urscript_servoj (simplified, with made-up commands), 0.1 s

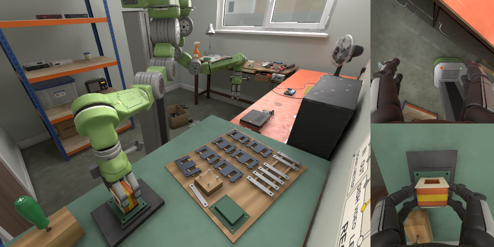R joints 88 34 40 31 131 133 74, 96 -768 953, 0 0 -100, 85 -53 0, 56, tips 18 -36 146, 18 36 146, -18 36 146, -18 -36 146. L joints 8 -25 66 63 48 -131 129, 449 250 846, 0 0 -100, 0 -100 0, 126, tips 18 74 147, 18 -74 147, -18 -74 147, -18 74 147. Torso joints 726. Base. Camera 349 -1036 1378, -19 82 -54, 98 21 -3
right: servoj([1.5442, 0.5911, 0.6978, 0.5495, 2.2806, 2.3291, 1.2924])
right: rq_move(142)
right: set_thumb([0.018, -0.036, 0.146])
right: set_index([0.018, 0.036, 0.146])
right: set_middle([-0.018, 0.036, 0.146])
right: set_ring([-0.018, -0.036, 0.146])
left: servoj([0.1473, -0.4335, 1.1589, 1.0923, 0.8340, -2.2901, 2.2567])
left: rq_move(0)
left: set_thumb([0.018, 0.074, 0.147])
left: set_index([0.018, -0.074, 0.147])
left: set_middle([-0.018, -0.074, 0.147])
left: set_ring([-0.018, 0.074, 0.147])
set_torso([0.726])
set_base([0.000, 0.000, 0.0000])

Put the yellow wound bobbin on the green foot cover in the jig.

right: servoj([1.5437, 0.5832, 0.6895, 0.5605, 2.2889, 2.3174, 1.3005])
right: rq_move(172)
right: set_thumb([0.018, -0.014, 0.140])
right: set_index([0.018, 0.003, 0.137])
right: set_middle([-0.018, 0.003, 0.137])
right: set_ring([-0.018, -0.004, 0.137])
left: servoj([0.1483, -0.4333, 1.1582, 1.0924, 0.8339, -2.2894, 2.2554])
set_base([0.000, 0.000, 0.0001])
